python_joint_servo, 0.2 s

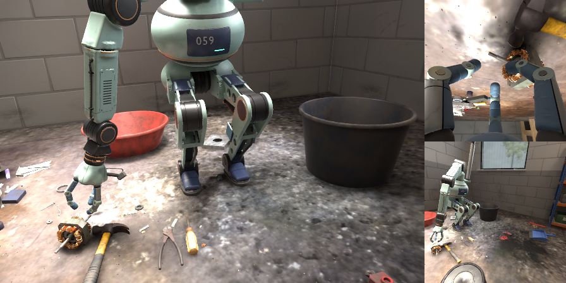R joints 53 108 59 1 -12 -27, 151 -457 85, 3 -35 -94, 91 -39 17, 43, tips 0 -34 146, 24 13 145, -24 13 145. Torso joints 5. Camera 1027 -264 592, -90 23 -37, 27 96 -5
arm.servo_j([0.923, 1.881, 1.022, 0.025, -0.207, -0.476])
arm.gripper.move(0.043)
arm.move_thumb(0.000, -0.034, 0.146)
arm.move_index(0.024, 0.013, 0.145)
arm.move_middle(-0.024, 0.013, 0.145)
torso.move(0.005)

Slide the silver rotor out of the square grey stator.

arm.servo_j([0.923, 1.885, 1.016, 0.026, -0.206, -0.477])
arm.gripper.move(0.030)
arm.move_thumb(0.000, -0.024, 0.144)
arm.move_index(0.015, 0.008, 0.142)
arm.move_middle(-0.015, 0.008, 0.142)
